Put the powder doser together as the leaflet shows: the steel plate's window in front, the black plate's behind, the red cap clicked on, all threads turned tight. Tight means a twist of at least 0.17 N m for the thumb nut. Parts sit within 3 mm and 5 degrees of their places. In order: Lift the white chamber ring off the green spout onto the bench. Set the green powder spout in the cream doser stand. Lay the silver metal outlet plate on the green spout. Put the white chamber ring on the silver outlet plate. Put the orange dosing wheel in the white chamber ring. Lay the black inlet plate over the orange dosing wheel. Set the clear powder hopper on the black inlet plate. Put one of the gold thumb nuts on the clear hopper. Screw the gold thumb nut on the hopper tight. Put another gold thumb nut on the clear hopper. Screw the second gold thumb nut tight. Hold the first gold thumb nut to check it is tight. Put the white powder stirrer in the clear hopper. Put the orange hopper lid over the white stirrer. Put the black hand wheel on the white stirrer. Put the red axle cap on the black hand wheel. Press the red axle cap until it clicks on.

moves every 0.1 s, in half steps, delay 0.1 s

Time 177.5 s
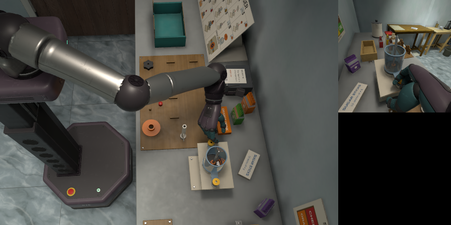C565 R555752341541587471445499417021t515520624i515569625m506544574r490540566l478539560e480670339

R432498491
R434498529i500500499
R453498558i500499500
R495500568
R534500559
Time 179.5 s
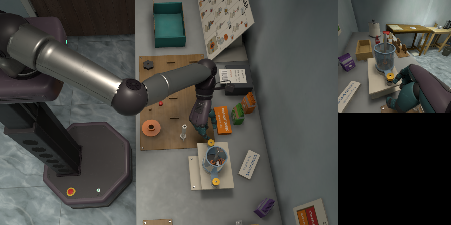C565 R548752347541587471445499417023t515520624i515573626m506544574r490540566l478539560e480669338

R530496452
R507498440i500503500e488504472
R477500437
R450500457i499504500
R435498484i499501500
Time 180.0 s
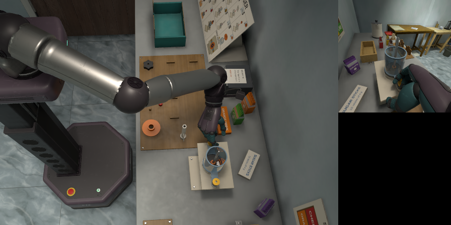C565 R554752338541587471444499417023t515520624i515573625m506544574r490540566l478539560e479669336

R450498501500494500500
R476500502500486500500i500499500
R495500499500476500500
R500500496500468500500
R495498496500464500500
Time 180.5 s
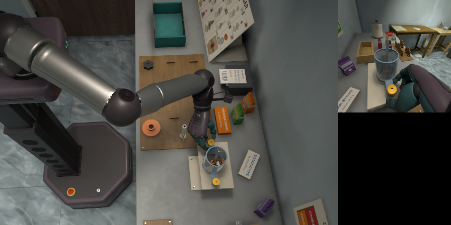C565 R546752336543587474450499413024t515520624i515574625m506544574r490540566l478539560e475667327

R495498496500462500500
R496498498500466500500
R499498498500472500500
R499498498500482500500
hold
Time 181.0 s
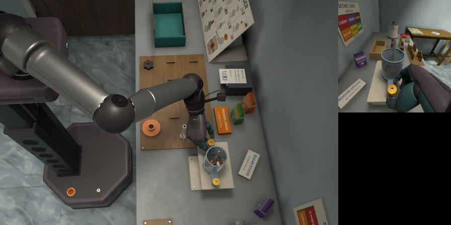C565 R546753336548587486474499403023t515520624i515574625m506544574r490540566l478539560e472662321

hold
hold
hold
Rt500504500i500495500
hold
Rt500504500
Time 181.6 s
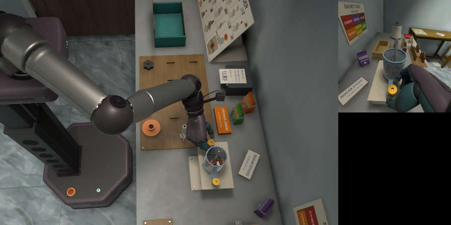C565 R546752336548587488478499402021t515522624i515572625m506544574r490540566l478539560e471661320

Rt500504500i500495500
Ri500495500
Rt500503500i500495500
Rt500504500i500495500
Ri500495500
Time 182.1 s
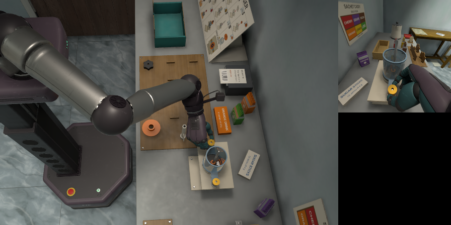C565 R546752336548587488478499402012t515527624i515565625m506544574r490540566l478539560e471661320

Rt500504500i500499500
Rt500506499i501493498
Rt502519494i504480493m500500497r500501498l501501498
Rt504530487i506469485r500500497
Rt504533486i506467484m500500497l501501497
Rt504533485i506466483m500500497r500500497
R498498501m500500497r500500497l500500498
R498498501500506500500m500500497l500500498e499512503
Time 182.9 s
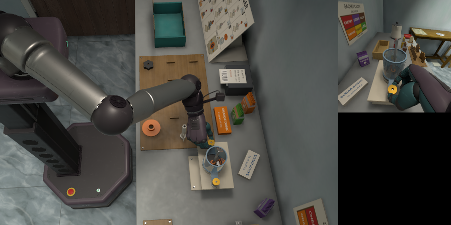C565 R546752336548587488478499402008t515530624i515562625m506544570r490540562l479540557e471661320

R497498502500512500500m500500497r500500497l500500498e502516508
R498498504500522500500
R498498504500530500500m500500497r500501497l500501498
R499498505500536500500
R499498505500538500500m500500497r500501498l500501498
